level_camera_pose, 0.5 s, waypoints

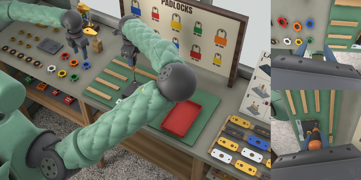R -82 1166 1151, 0 100 0, 43 0 91, 29. L -337 1208 1258, 0 100 0, 74 0 -67, 56. Camera 1361, -5 76 64, 100 6 0
R479792538500600500543500591029 L416802564500600500574500433056

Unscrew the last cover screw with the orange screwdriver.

R480792538501600500441501580001
